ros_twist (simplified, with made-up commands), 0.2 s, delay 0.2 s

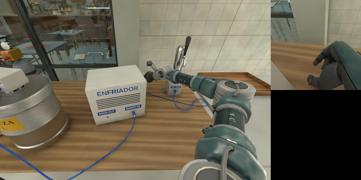R 584 -584 86, 50 39 -77, 64 -77 2, 14, tips 15 27 124, 15 67 126, 6 44 74, -10 40 66, -21 39 60. Base. Head -44 36. Camera 116 -67 524, 58 -56 -59, -70 -72 0

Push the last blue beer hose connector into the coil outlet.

twist: {linear: {x: -0.115, y: -0.005, z: -0.012}, angular: {x: 0.03, y: 0.11, z: -0.23}}
gripper: {position: 0.014}
thumb: {thumb_x: 0.000, thumb_y: 0.000, thumb_z: 0.000}
index: {index_x: 0.000, index_y: 0.000, index_z: 0.000}
middle: {middle_x: 0.000, middle_y: 0.000, middle_z: 0.000}
ring: {ring_x: 0.000, ring_y: 0.000, ring_z: 0.000}
little: {little_x: 0.000, little_y: 0.000, little_z: 0.000}
cmd_vel: {linear: {x: 0.000, y: 0.000}, angular: {z: 0.00}}
head: {pan: 0.00, tilt: 0.00}
